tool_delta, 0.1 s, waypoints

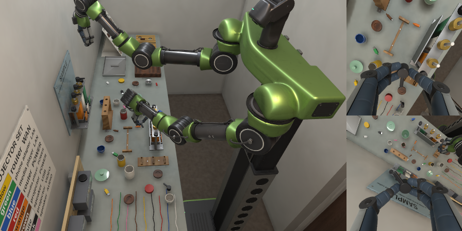R -399 645 1184, 0 100 0, 68 0 -73, 14, tips 0 -16 145, 12 15 146, -12 15 146. L -116 1048 1028, -8 99 11, 88 2 48, 13, tips 0 16 145, 12 -15 146, -12 -15 146. Base. Camera 1288, 5 69 72, 100 -7 0

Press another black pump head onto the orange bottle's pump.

R500500500500500499486t500514495i500489495m500487495 L505544493497486443487t500477489i500522490m500521491 B500500500
